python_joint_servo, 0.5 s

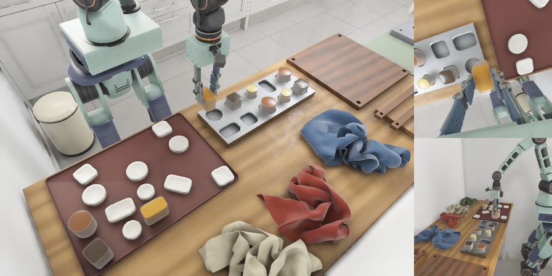R joints -35 19 -19 123 9 40 14, 402 121 126, 0 -1 -100, -7 -100 1, 37. Torso joints 400. Base. Camera 868 -256 669, -48 40 -78, 62 79 2
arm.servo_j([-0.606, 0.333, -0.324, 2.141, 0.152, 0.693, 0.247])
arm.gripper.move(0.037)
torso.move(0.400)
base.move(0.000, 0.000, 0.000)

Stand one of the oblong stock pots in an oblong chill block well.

arm.servo_j([-0.786, 0.460, -0.250, 1.926, 0.157, 0.773, 0.497])
arm.gripper.move(0.000)
